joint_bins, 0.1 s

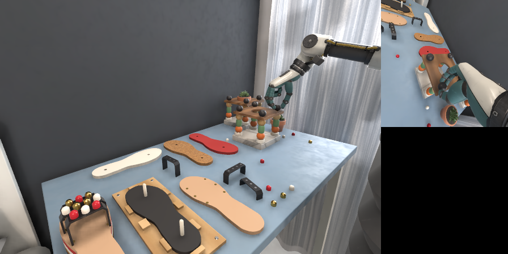R joints 11 44 93 64 -72 -34, 467 -409 149, -1 0 -100, 81 58 -1, 17, tips 14 32 123, 24 64 125, 6 64 125, -10 40 62, -21 40 56. Torso joints 439. Base. Camera 141 373 346, 69 -64 -33, -69 -72 -4

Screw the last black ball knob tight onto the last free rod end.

123 121 136 98 130 169 4 128 126 129 128 129 128 127 129 128 128 128 127 128 128 127 128 128 128 128
